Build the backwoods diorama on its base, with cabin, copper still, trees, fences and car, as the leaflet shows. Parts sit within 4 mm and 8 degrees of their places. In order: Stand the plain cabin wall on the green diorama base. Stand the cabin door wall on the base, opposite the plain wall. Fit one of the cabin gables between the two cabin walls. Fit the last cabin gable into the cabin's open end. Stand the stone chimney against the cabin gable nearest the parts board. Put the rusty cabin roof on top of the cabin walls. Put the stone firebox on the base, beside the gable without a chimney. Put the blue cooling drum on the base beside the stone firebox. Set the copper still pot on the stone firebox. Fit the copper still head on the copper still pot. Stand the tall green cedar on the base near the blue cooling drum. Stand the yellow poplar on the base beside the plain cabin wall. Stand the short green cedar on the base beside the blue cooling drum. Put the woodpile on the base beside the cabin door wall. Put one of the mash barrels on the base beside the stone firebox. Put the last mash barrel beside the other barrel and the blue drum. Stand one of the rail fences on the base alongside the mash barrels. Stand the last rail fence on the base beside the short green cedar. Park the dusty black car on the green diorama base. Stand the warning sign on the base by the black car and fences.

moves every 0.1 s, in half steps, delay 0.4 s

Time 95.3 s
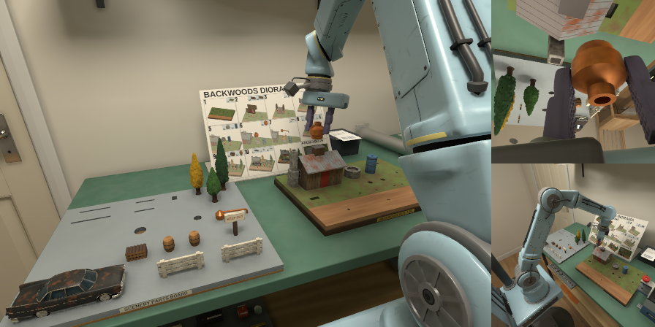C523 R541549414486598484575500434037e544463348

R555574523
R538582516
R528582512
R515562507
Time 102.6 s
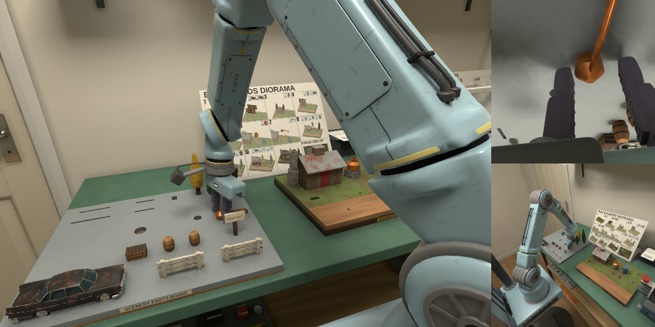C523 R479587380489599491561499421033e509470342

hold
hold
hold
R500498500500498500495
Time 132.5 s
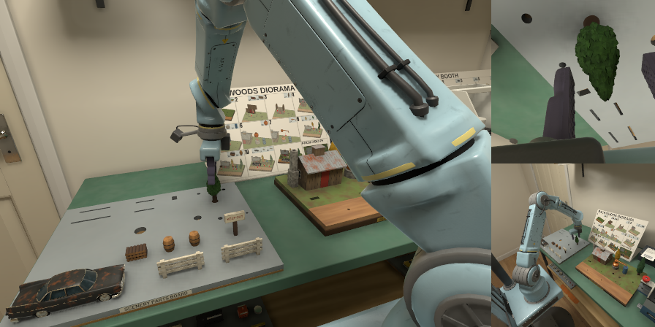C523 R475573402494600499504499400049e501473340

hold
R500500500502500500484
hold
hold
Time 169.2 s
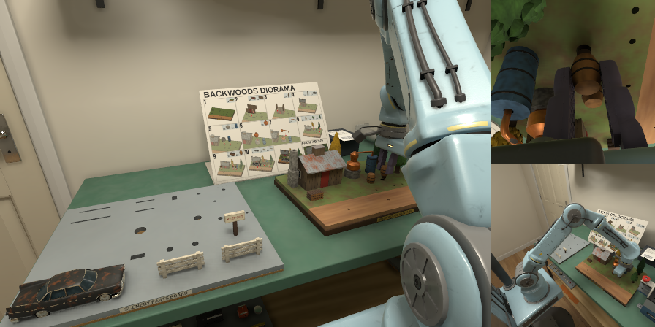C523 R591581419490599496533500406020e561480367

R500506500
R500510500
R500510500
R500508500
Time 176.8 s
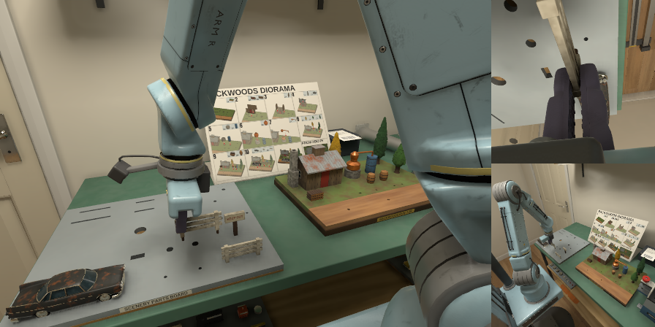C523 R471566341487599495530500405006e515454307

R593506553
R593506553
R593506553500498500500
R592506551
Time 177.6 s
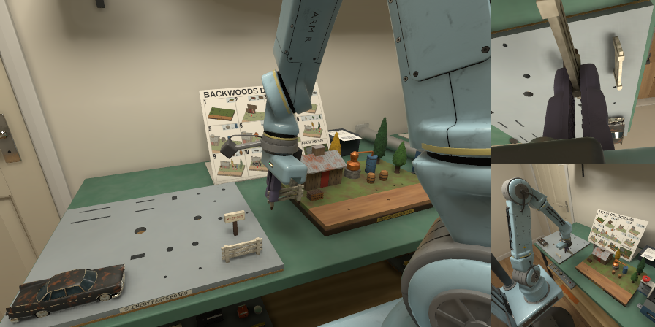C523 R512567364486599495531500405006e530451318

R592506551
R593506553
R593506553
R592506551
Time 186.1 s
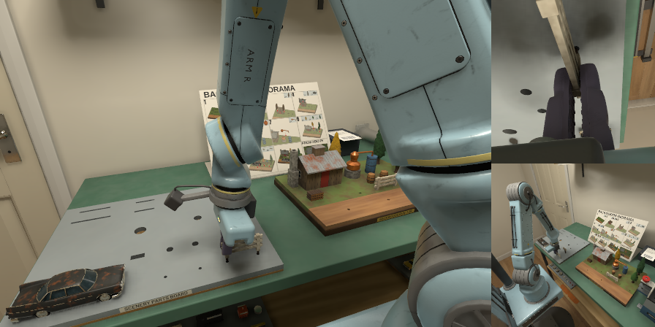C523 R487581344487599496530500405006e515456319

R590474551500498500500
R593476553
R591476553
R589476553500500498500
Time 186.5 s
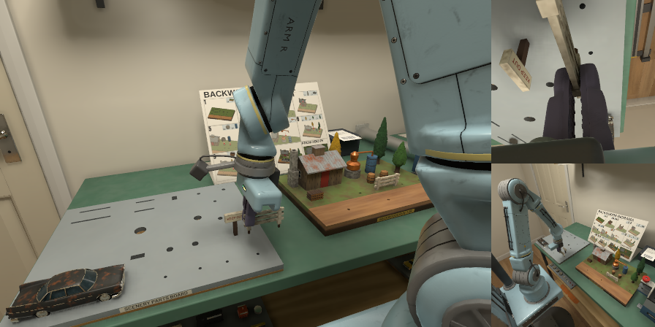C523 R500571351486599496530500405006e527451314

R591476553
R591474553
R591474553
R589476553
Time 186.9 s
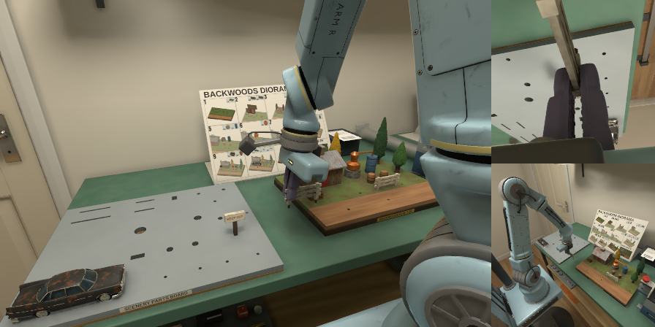C523 R520565363486599495531500405006e536450316

R589476553
R591476553500498500500
R590476551
R588476550
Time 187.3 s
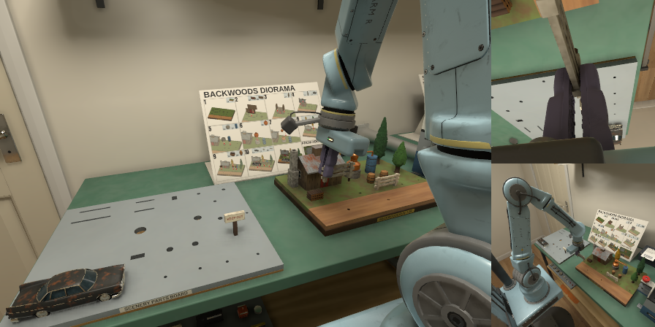C523 R540559374486599495531500405006e541450320

R590476551
R591476553
R591476553
R589476553
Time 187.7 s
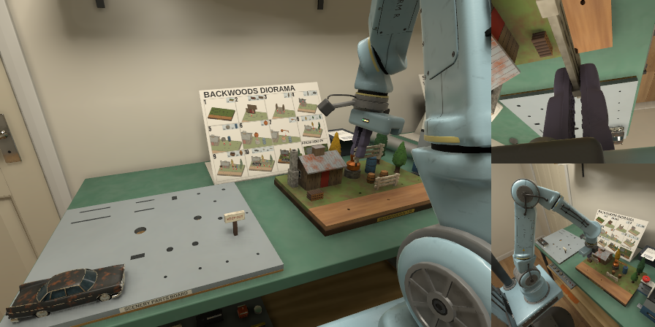C523 R560554386486599495532500405006e545453328

R588480550
R580490547
R571504541500498498500
R547530528
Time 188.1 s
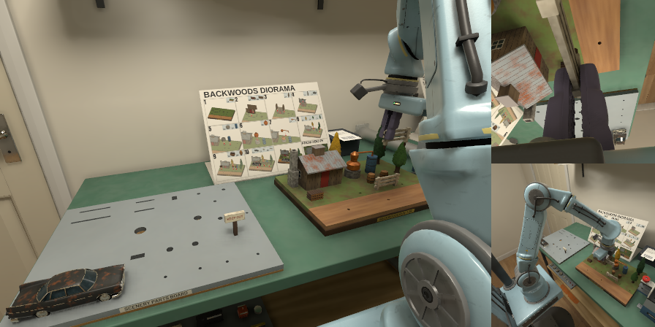C523 R580548397486599495532500405006e551457338

R527556516
R511582506e506532540
R502596500e502534541
R500598500
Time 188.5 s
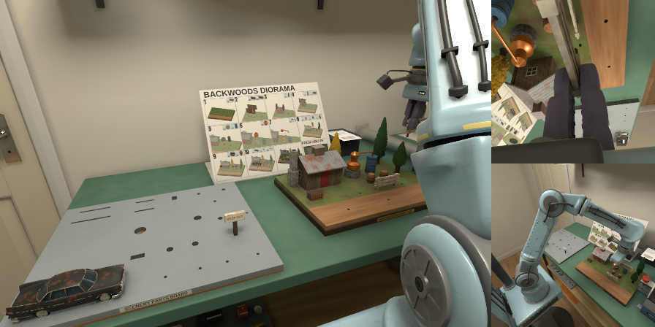C523 R597546408486599495532500405006e559464349

R500586500
R500564500
R498542500
R500520498
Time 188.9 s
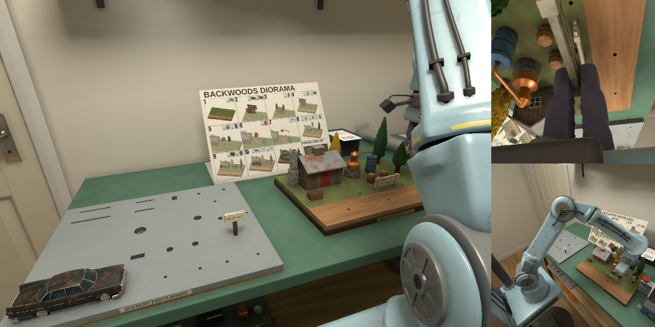C523 R601563410486599495533500406006e562472358

R500506500
hold
hold
R500506500
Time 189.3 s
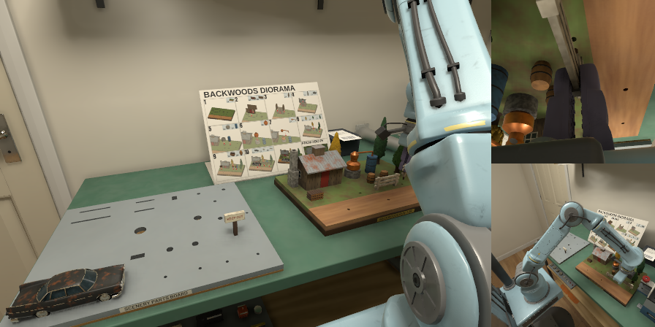C523 R601577410487599495533500405006e563478364

R500510502
R500510502
R500506500
R500504500
R500504500
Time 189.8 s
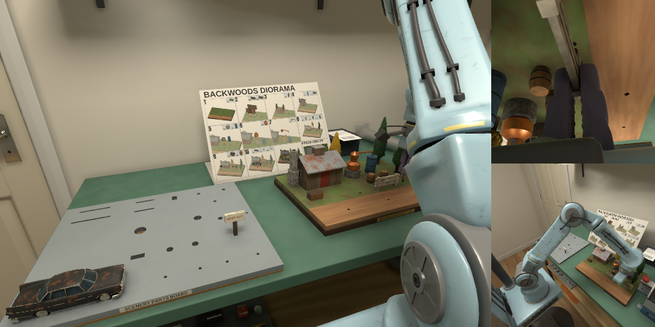C523 R601579410487599495533500405006e564478365

R500508500
R500510500
R500510500
R500508500
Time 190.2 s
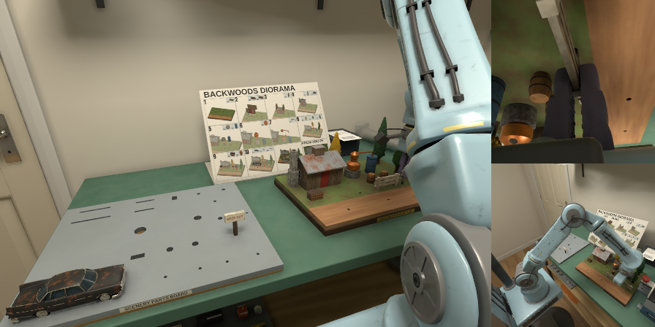C523 R601580410487599495533500405006e564479366

hold
hold
R500504500500500502509
hold
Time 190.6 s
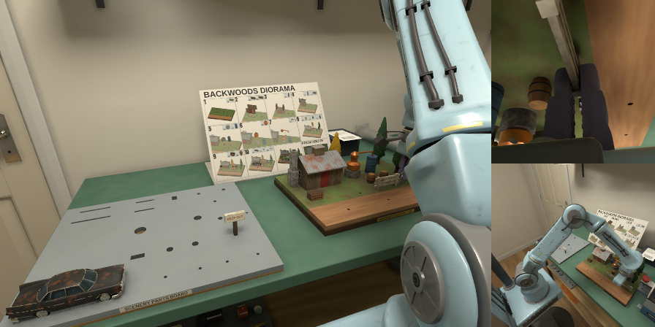C523 R601582410487599495533500405006e564480366

R500500500500500500500
R500498500
R500498500
R499496504
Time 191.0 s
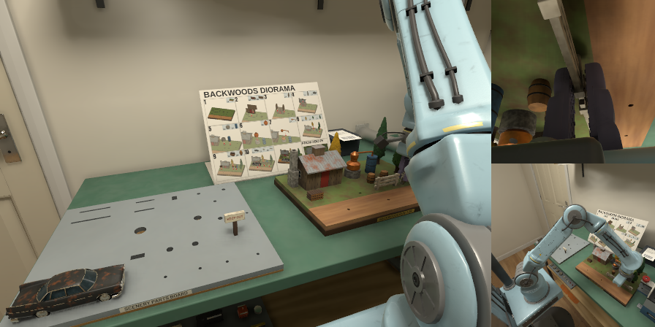C523 R601583410486599495532500405014e565480367

R499486504
R500470502
R493456496500500500540
R477448491500500500540
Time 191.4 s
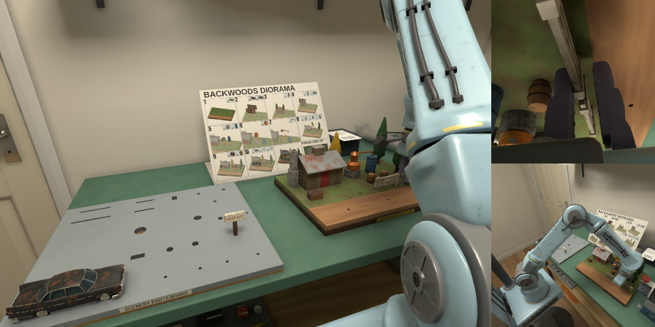C523 R601583410486599495532500405015e565480367

R455454481500500500540
R433466470500500500537
R414482462
R402492458500500502500
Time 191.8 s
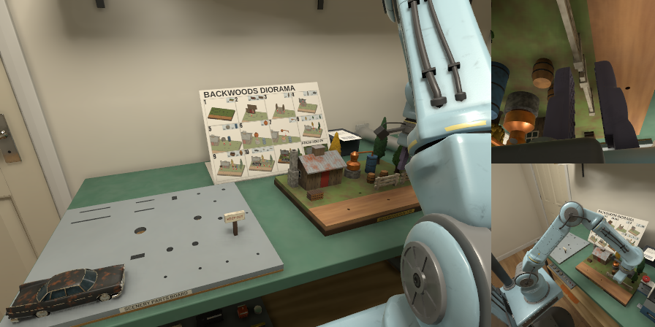C523 R600575410486599495533500405020e563477364

R401496456
R403498456498500502500
R402498458
R402498458500500502500
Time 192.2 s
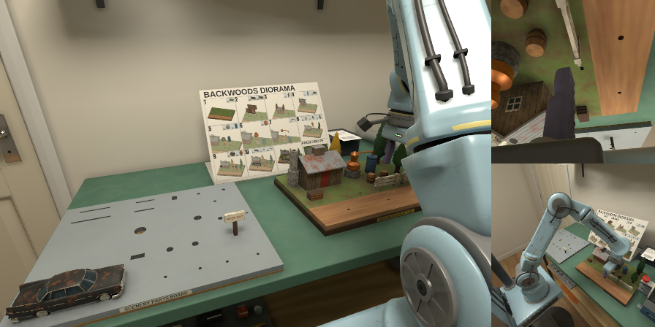C523 R584569403486599496532500405063e554468355

R401498456
R401496456
R400496458498500502500
R400498458
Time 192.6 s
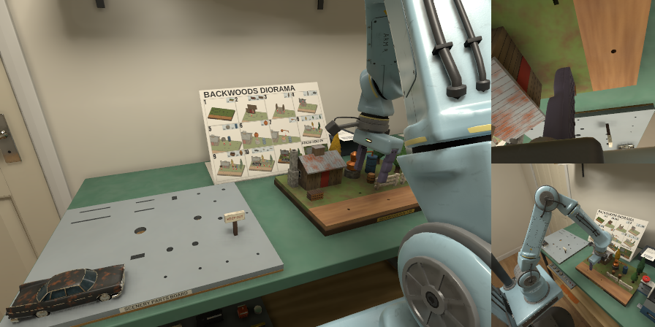C523 R562568393485599495532500405063e544461345

R401498456500502502500
R401498456
R401498456500500502500
R402498458
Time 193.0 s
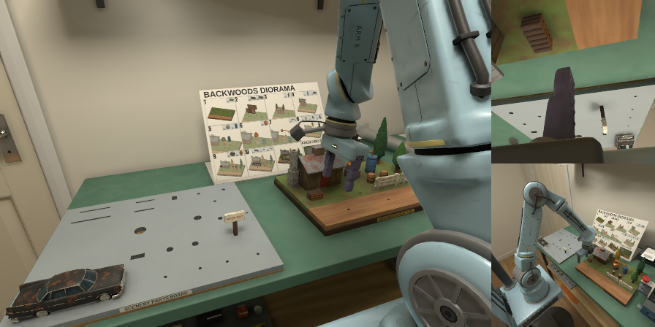C523 R540568384485599494532500405063e536457335

R402496458500500502500
R403496456
R402498458500500502500
R400500458
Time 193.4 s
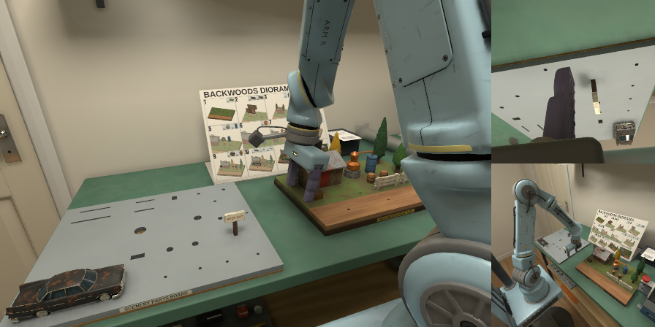C523 R518567374484599495531500405063e530454326

R402500458500500502500
R399500455e458508473
R401500456500500502500e454510475
R403504456e455512479
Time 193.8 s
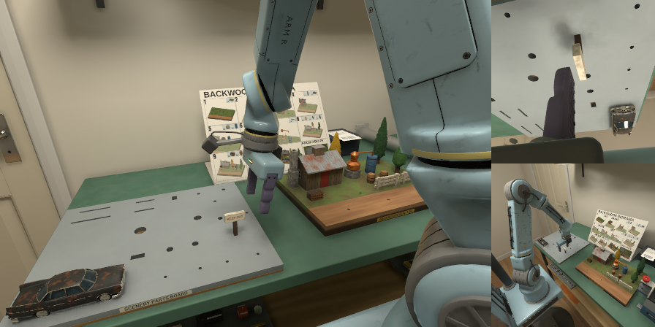C523 R497567364483598494531500405063e524453319

R402504458500500502500e455514481
R400504458e451518478
R401504456500500502500e452520476
R401504456e450522476
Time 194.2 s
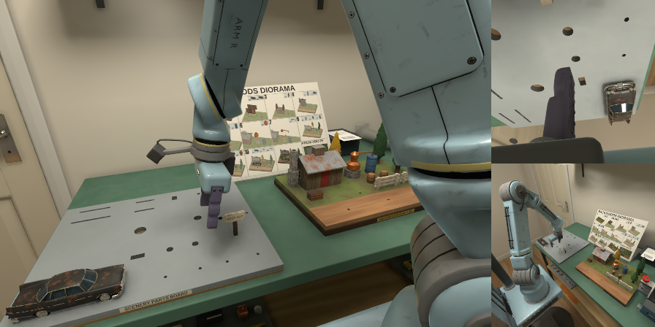C523 R475567355483598494531500405063e515455313

R402506458499500504500e450526476
R400508458e448528475
R408512459
R414518462500500502500
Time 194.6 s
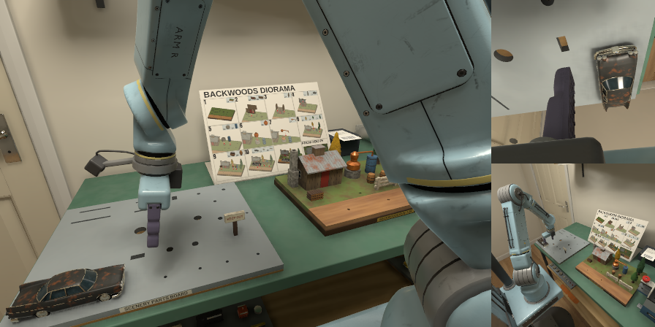C523 R453568345482598494530500405063e504459308

R436524471
R464528485
R485522493
R496510499
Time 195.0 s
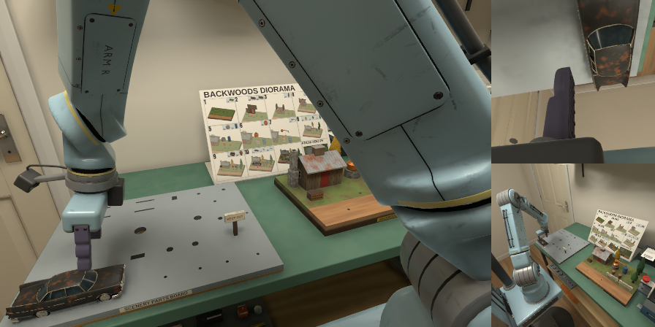C523 R432570336481598494530500405063e492465303

hold
R500500502
hold
R500504500
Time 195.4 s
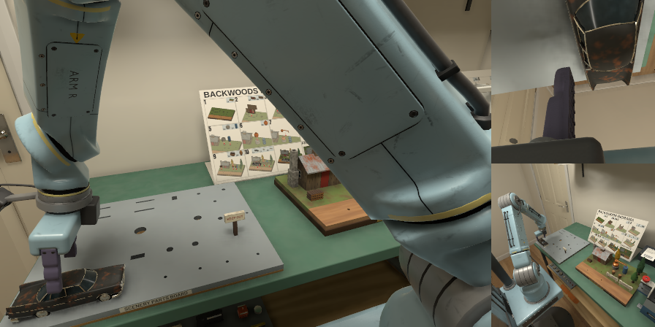C523 R425575332480598493530500405063e485470301

R501510496
R501522496
R500534498
R500540500
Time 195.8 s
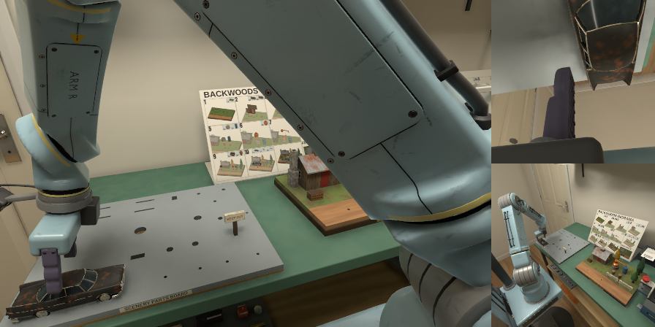C523 R425575332480598493530500405063e485471301

R500540498
R503532496
R501518496
R500506498
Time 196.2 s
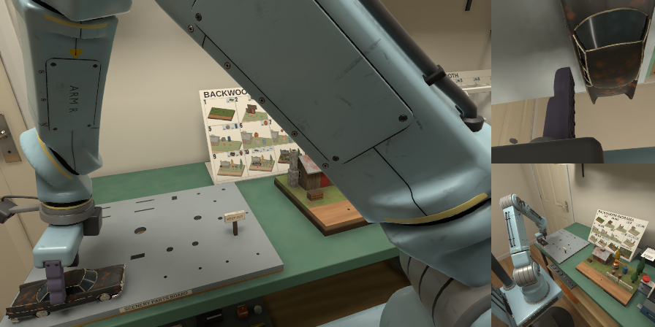C523 R425581332480598493530500405063e483473302

hold
hold
R500500500500500500484
hold
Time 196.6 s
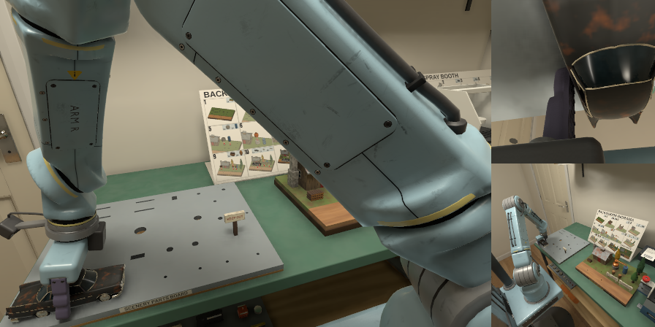C523 R425587331480598493530500405063e480476304

hold
hold
hold
hold
R500500500500500500490
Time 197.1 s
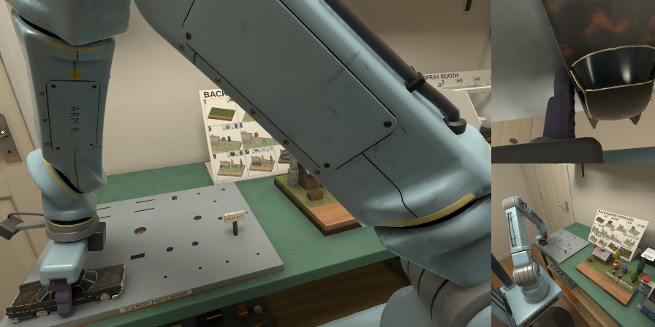C523 R425587331480598493530500405052e480476304

hold
hold
hold
hold
hold
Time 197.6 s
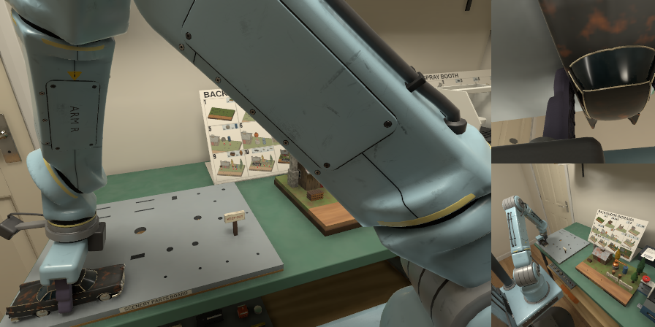C523 R425587331480598494530500405051e480476304

R500486500
R504468503
R519454508
R540452516
R562456527
R583462535
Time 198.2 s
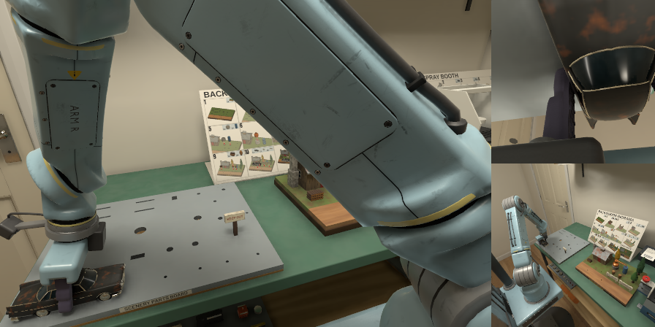C523 R425586331480598493530500405051e480475304

R592472539
R594478539
R594482539
R598482540498498498500
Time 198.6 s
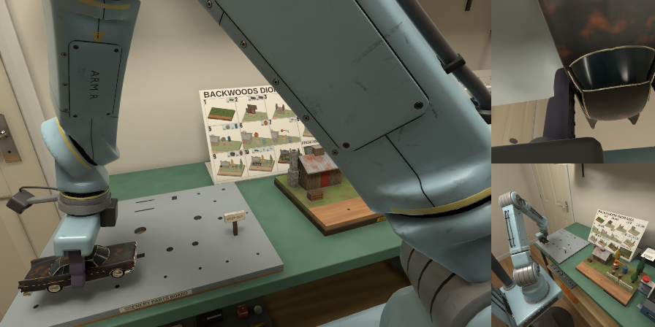C523 R433576335480598494530500405051e489467304

R596480540
R594482539500500500500
R596484540
R596486542
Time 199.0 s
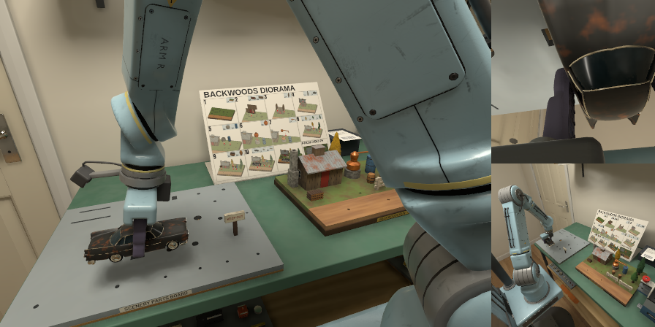C523 R454571343480598494530500405051e503459309

R596490542
R596496542
R598500540
R598500542
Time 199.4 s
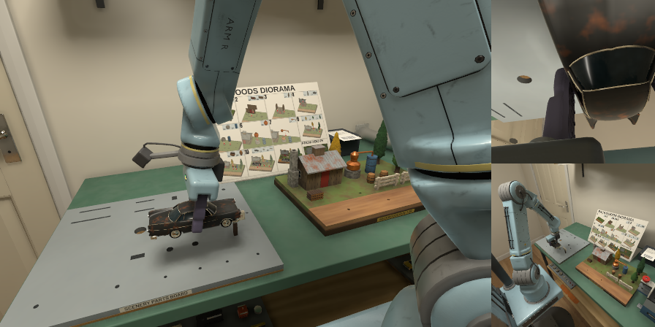C523 R475567352479598493531500405051e516454313

R598502540500498498500
R596504540
R598508542
R596512542
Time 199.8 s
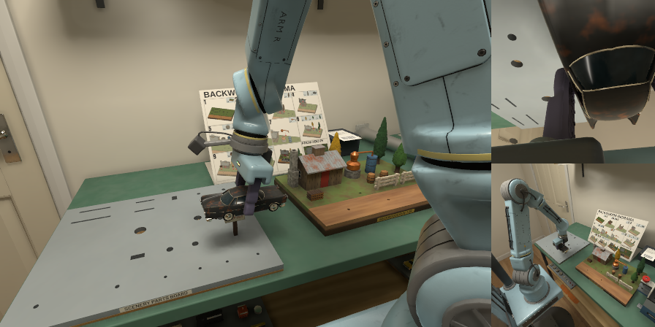C523 R496566361479598493531500405051e525452317

R596516540
R598516540
R596514540500500500500
R596514540
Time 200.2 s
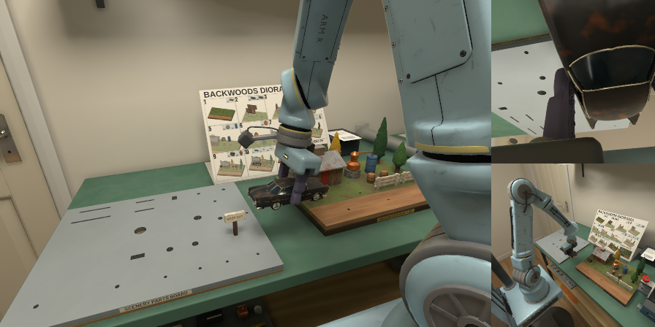C523 R518567370480598493532500405051e531453323

R594516539
R592520539
R585526535
R572530529
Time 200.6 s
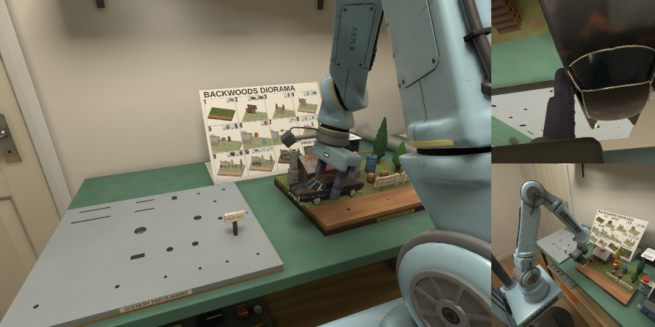C523 R539570379480598493532500405051e537456334

R545530519
R522528511
R505516503
hold
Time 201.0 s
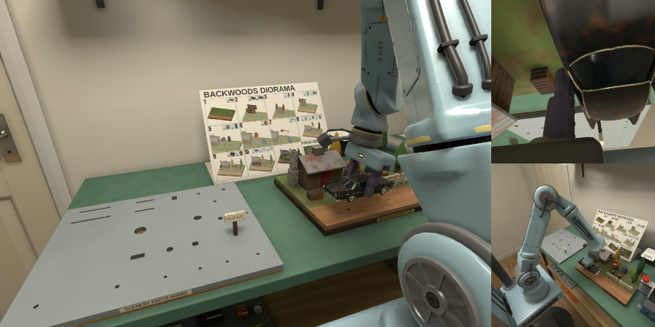C523 R559575388479598493532500405051e545462346

hold
R500504500
R500510498
R500510498
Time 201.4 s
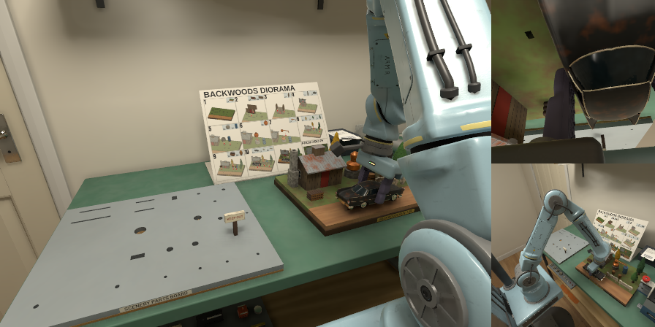C523 R566581390480598493532500405051e548466352

R500506500
R500504500
R500504500
R500506500
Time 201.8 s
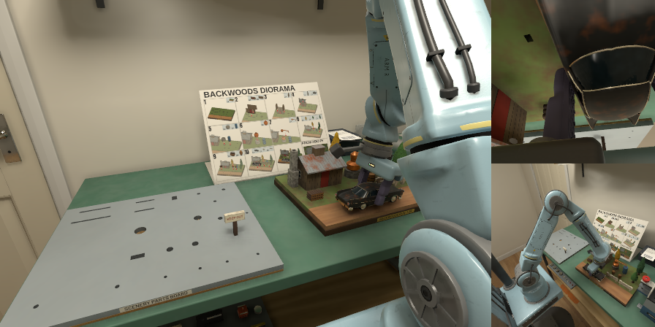C523 R566582390480598493532500405051e548467353

R500510500
R502510500
R500506498
R500506498
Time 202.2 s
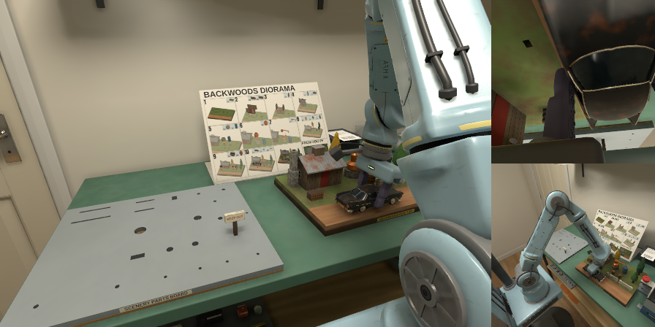C523 R566583390480598493532500405051e549467354

hold
hold
R500508500500500500510
R500508500500500500508
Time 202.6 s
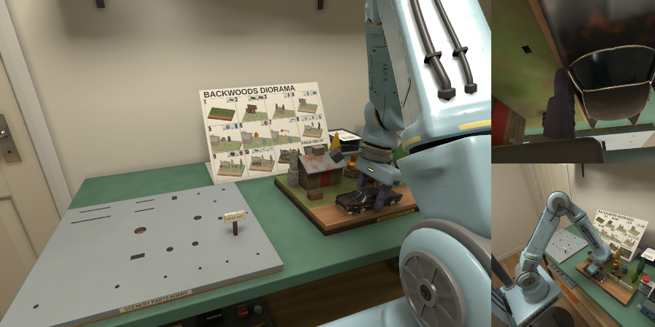C523 R566584390480598493532500405051e549468355

hold
hold
R500496500
R500494502
R499486504
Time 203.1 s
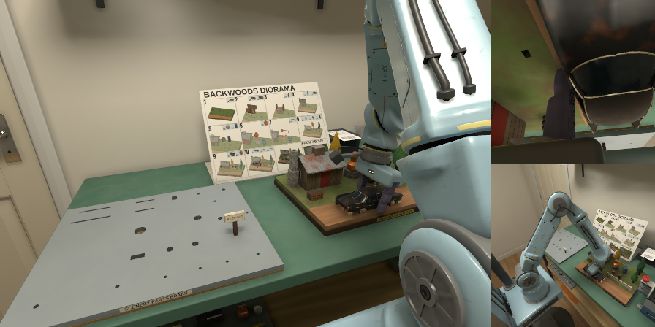C523 R566586390480598493532500405060e549469356

R500470502
R496452499
R492436498
R475440493498500500460
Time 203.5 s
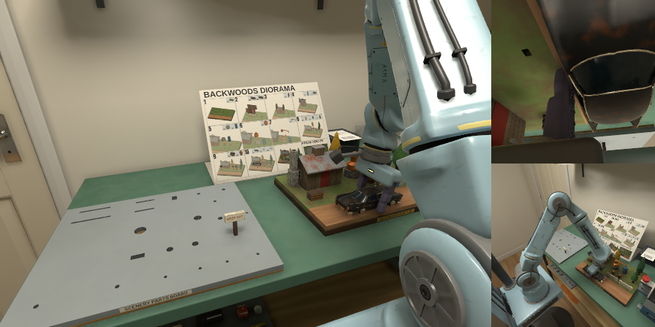C523 R566585390480598493532500405059e549468355

R453456482
R426472473
R409484467
R401494466
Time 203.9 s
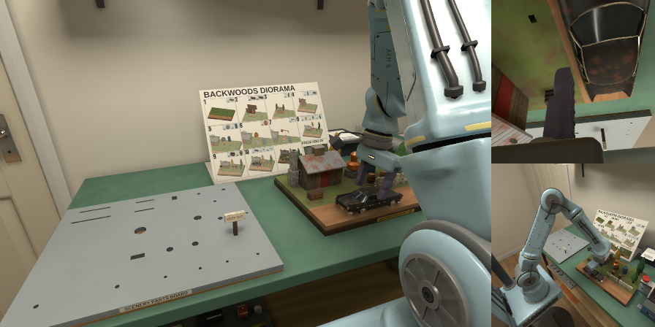C523 R565575391480598494532500405059e547463348

R399498466
R397498463500502500500
R399498464
R399498466
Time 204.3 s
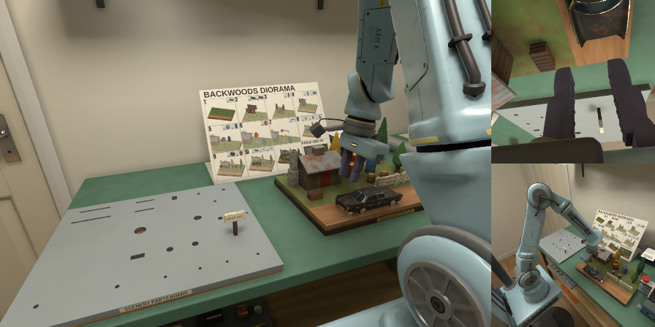C523 R550568385480598493532500405019e541457337

R399498466
R399500464e461498470
R399502464500502502500
R403506466
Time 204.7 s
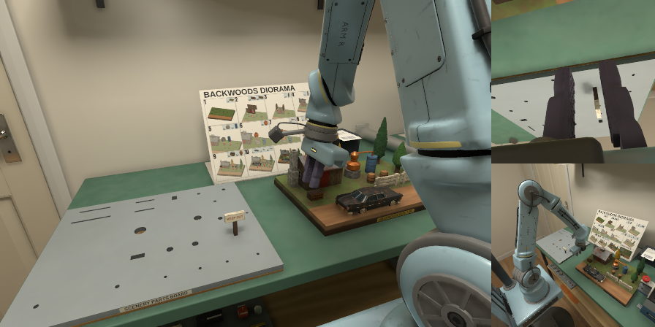C523 R527567377480598493531499405019e533454329

R412514470
R433522476
R460526486
R483520495
